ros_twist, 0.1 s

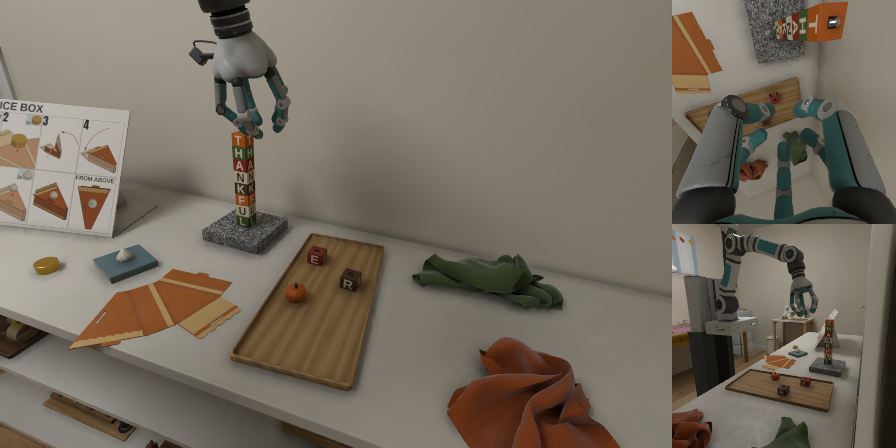R 635 -175 299, 27 -16 -95, 35 -90 25, 45, tips 0 -31 147, 30 -10 147, 18 24 146, -18 25 146, -29 -9 146. Base. Camera 34 -447 431, 87 17 -45, 23 -97 7

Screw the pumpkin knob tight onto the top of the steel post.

twist: {linear: {x: -0.042, y: -0.041, z: -0.035}, angular: {x: -0.23, y: 0.06, z: 0.68}}
gripper: {position: 0.045}
thumb: {thumb_x: 0.000, thumb_y: 0.000, thumb_z: 0.000}
index: {index_x: 0.000, index_y: 0.000, index_z: 0.000}
middle: {middle_x: 0.000, middle_y: 0.000, middle_z: 0.000}
ring: {ring_x: 0.000, ring_y: 0.000, ring_z: 0.000}
little: {little_x: 0.000, little_y: 0.000, little_z: 0.000}
cmd_vel: {linear: {x: 0.000, y: 0.000}, angular: {z: 0.00}}
